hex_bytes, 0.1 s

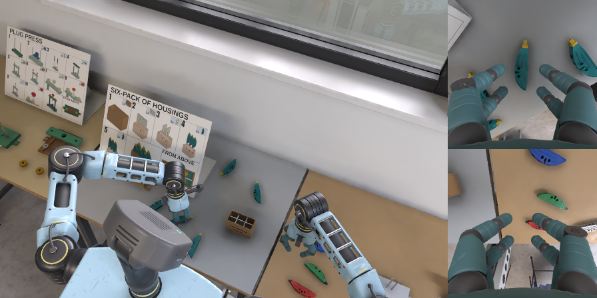R 245 1149 584, 0 100 1, 91 0 -42, 26, tips 19 -21 131, 19 21 131, -19 21 131, -19 -21 131. L -128 1238 743, 0 100 0, 39 0 -92, 44, tips 19 30 131, 19 -30 132, -19 -30 131, -19 30 131. Base. Camera 1290, 2 77 64, 100 -2 0

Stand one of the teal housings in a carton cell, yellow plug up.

805803803800800800C418008008008008008008008008008008008008008008008008008009BF800800800800800800800800800800800800800800800
